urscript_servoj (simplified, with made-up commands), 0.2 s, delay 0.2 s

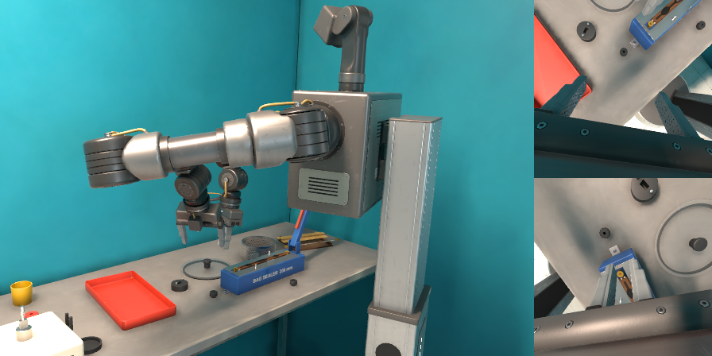R joints 82 15 -106 107 -68 -17 -58, 449 -67 154, 8 12 -99, 85 -53 0, 20. L joints 79 36 -94 129 -62 -21 -77, 410 103 223, 13 -42 -90, -96 -30 0, 97. Torso joints 834. Base. Camera -288 1141 656, 43 -88 -20, -89 -45 4
right: servoj([1.4361, 0.2576, -1.8469, 1.8697, -1.1859, -0.2963, -1.0131])
right: rq_move(208)
left: servoj([1.3762, 0.6222, -1.6368, 2.2567, -1.0766, -0.3699, -1.3447])
left: rq_move(30)
set_torso([0.834])
set_base([0.000, 0.000, 0.0000])

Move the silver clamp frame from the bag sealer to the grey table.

right: servoj([1.4181, 0.6283, -1.8217, 2.0692, -1.0687, -0.4109, -1.0903])
left: servoj([1.3061, 0.3553, -1.6683, 2.0651, -1.0214, -0.3920, -1.4938])
set_base([0.000, 0.000, -0.0003])
